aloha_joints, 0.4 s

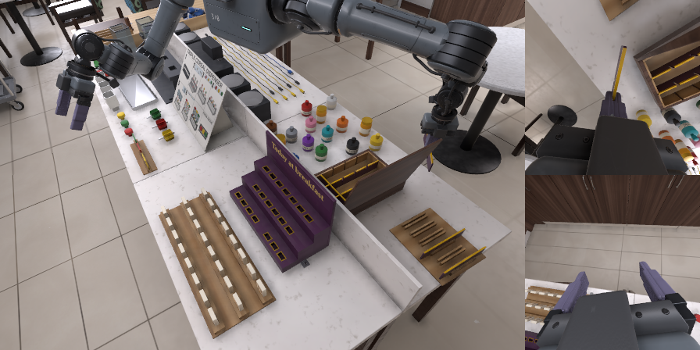R joints 30 20 -37 117 57 -101 -16, 571 -180 406, 65 0 -76, 0 -100 0, 94. L joints -48 85 -99 96 57 -6 113, -245 552 158, 0 0 -100, 51 -86 0, 3. Torso joints 674. Base. Camera 690 740 922, -45 -51 -73, -69 72 -6
[-0.837, 1.485, -1.723, 1.668, 0.995, -0.110, 1.964, 0.03, 0.522, 0.349, -0.650, 2.034, 0.998, -1.761, -0.278, 1.00, 0.674, 0.000, 0.000, 0.000]

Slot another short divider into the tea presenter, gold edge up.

[-0.833, 1.475, -1.700, 1.905, 1.006, -0.245, 1.996, 0.00, 0.523, 0.349, -0.650, 2.034, 0.998, -1.761, -0.278, 1.00, 0.674, 0.000, 0.000, 0.000]
